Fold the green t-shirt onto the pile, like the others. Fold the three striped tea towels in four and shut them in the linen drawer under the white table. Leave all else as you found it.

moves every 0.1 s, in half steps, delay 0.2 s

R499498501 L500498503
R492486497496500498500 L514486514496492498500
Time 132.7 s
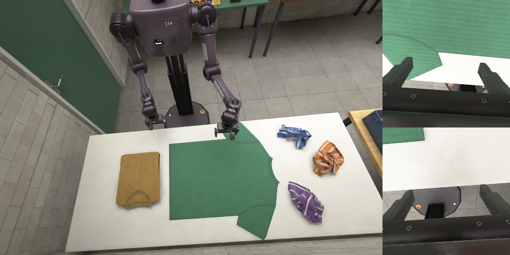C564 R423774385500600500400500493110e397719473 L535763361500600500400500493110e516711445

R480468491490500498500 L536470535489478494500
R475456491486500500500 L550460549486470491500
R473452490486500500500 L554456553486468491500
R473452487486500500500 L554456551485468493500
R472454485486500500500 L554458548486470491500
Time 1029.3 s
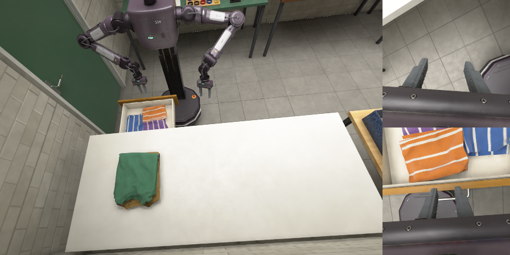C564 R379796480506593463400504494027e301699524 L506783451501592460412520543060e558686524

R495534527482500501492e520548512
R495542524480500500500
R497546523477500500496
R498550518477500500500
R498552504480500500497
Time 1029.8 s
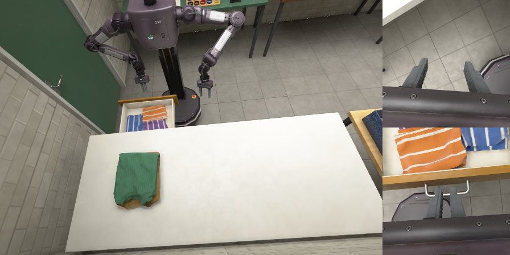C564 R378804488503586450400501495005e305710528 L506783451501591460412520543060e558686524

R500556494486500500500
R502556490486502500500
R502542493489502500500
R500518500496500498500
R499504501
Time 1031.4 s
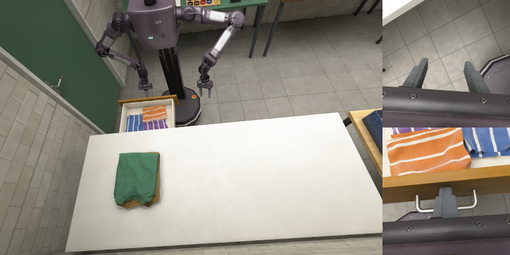C564 R378821481503575434400500495000e315725531 L506783451501592460412520543060e558686524

R501498449494500500500
R501498443494500500500
R501498443494500500500
R501498446494500500500
R501498446493500498500
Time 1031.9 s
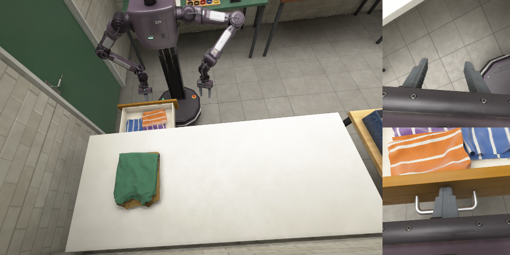C564 R379822470503573431400499495000e316727527 L506783450501591460412520543060e558686524

R501498443e508506476
R501498443494500500500e509506475
R501496443494500500500
R501498446493500498500
R501498446
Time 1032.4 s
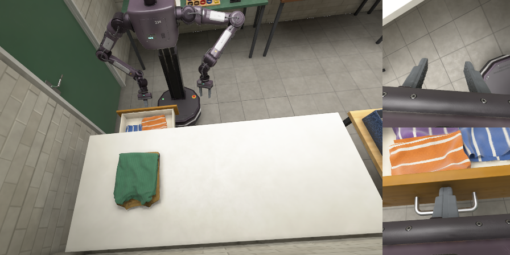C564 R380822455504569428400500494000e318728522 L506783451501591460412520543060e558686524

R501498446494500500500
R501498446494502500500
R501498446494502500500
R501498446494500500500
R501498446494500500500e513506473
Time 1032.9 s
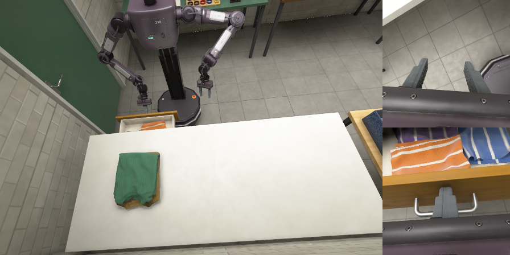C564 R380822439504565424400500495000e322731517 L506783451501591460412520543060e558686524

R501498446494500500500
R501498446494500500500
R503498448494500500500
R503498448494500500500
R501498449496500498500
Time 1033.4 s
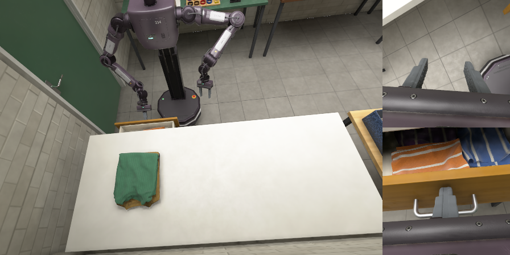C564 R381822424504561421400499495000e326733511 L506783450501592460412520543060e558686524

R501498460496500498500
R499498470
R499498476
R499498476
R501498475497500500500
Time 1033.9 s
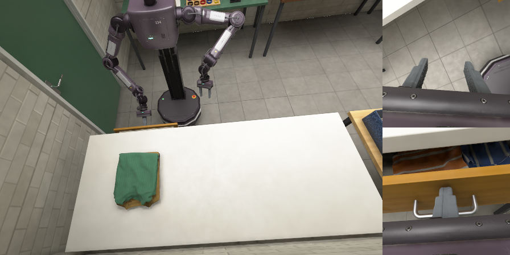C564 R382821411504558419400500495000e331735507 L506783450501591460412520543060e558686524

R499498476
R500498486
R499498496
hold
hold
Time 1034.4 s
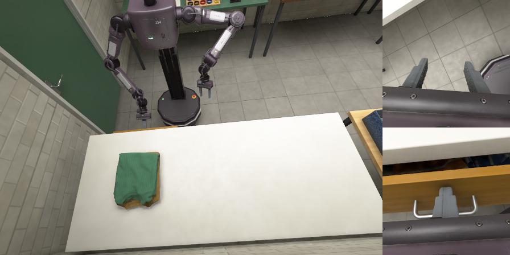C564 R382821405504558418400500495000e333736504 L506783450501592460412520543060e558686524

R500500500
R500500497
R499500493e506498489
R499500490e506496486
R499500490
R499500490
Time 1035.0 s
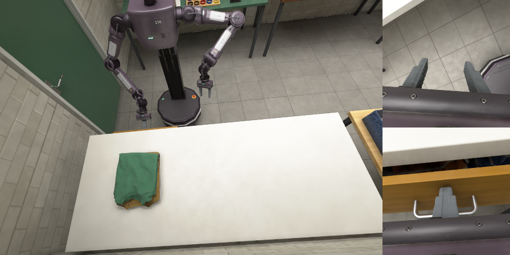C564 R382821404504558418400500495000e334736503 L506783451501591460412520543060e558686524

R500500492
R500498492
R500498492
R500498489
R500498489
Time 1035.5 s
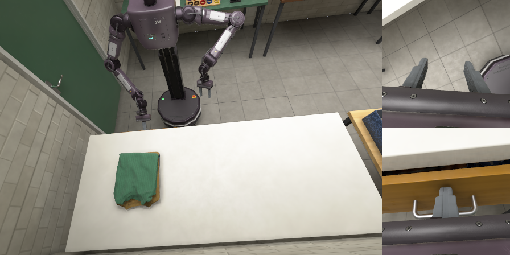C564 R382821402504558418400500495000e335736502 L506783450501591460412520543060e558686524

R500498492
R500498492
R500498492
R500498492
R500498492
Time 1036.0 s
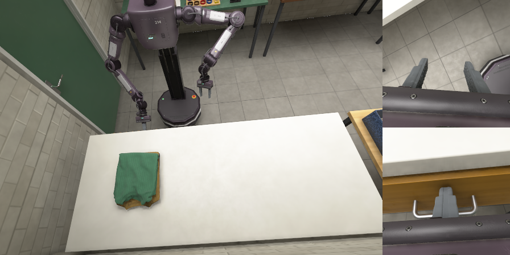C564 R382821399504558418400500495000e336736500 L506783450501591460412520543060e558686524

R500498492
R500498492
R499498490
R499498490
R499498493
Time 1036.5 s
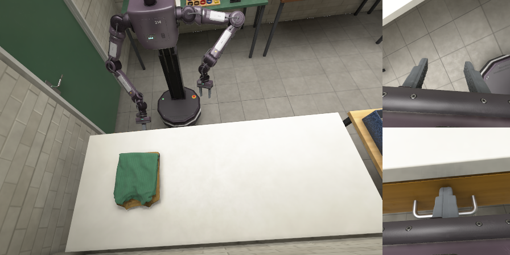C564 R382821397504558418400500495000e337736499 L506783450501591460412520543060e558686524

hold
hold
R497478528506500500520
R496460562511500500540
R495456582514500500500
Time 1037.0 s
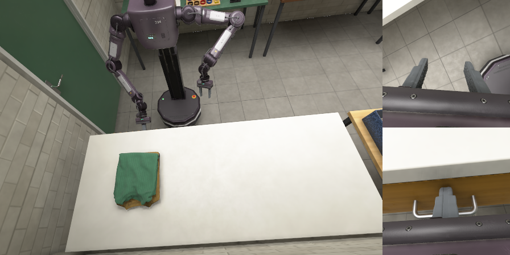C564 R382821397504558419400500495000e338736499 L506783451501592460412520543060e558686524

R495452582514502500540e440466530
R494446566514500500540
R498442549517500500539
R498438541517500500500
R498436541514500500520
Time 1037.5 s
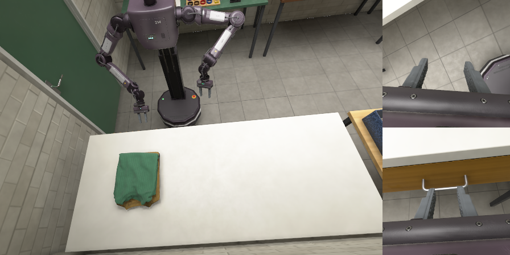C564 R381808414504567426400500495035e321727507 L506783451501591460412520543060e558686524

R496436542514500500500
R498438544516500502510
R498438544516500502500e481476507
R496440540514500500500
R495462524510500502500
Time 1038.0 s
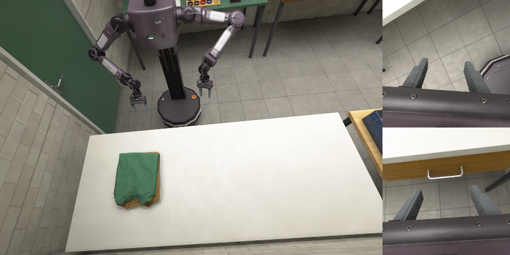C564 R381789426503578438400500495080e312718512 L506783450501591460412520543060e558686524

hold
hold
hold
hold
hold
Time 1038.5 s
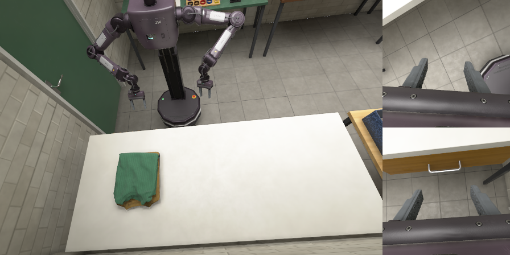C564 R381783430502582442400500495080e310716513 L506783450501592460412520543060e558686524

hold
hold
hold
hold
hold
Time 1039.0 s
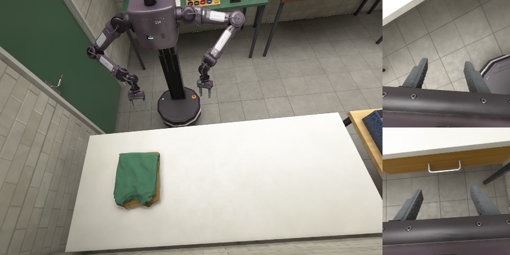C564 R381783430502582442400500495080e310716513 L506783450501591460412520543060e558686524

hold
hold
hold
hold
hold
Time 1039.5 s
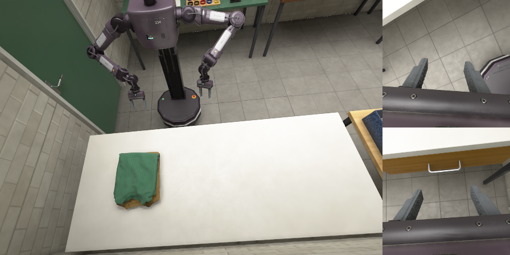C564 R381783430502582442400500495080e310716513 L506783450501591460412520543060e558686524

done
